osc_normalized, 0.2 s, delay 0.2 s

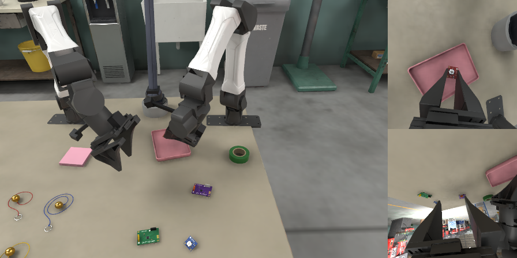R 388 -12 100, 12 56 -82, -98 21 1, 53. L 202 76 45, -31 -37 -88, -92 34 18, 21. Camera 875 205 564, -80 -5 -60, -5 100 -2

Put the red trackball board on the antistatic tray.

[0.000, 0.000, 0.000, 0.000, 0.000, 0.000, -0.41, -0.002, -0.001, -0.036, 0.000, 0.005, -0.001, 0.71]
